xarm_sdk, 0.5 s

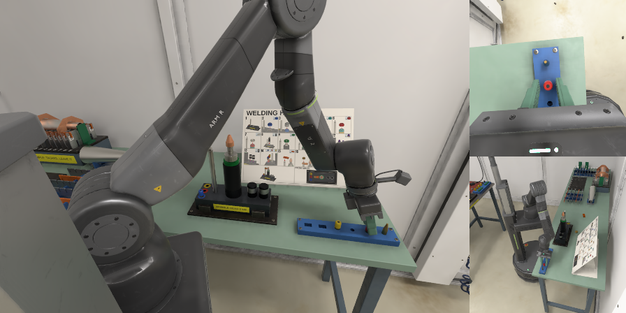R 101 -584 42, -14 -30 -94, -91 42 0, 29. Base. Camera -247 -154 504, 87 -16 -46, -22 -97 -6
arm.set_servo_cartesian([101.5, -584.2, 42.0, -180.0, -19.5, -114.9])
arm.set_gripper_position(220)
base.move(0.0, 0.0, 0.0)

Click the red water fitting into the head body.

arm.set_servo_cartesian([101.8, -583.8, 38.0, -179.9, -19.5, -114.9])
arm.set_gripper_position(0)
base.move(0.1, 0.1, 0.0)
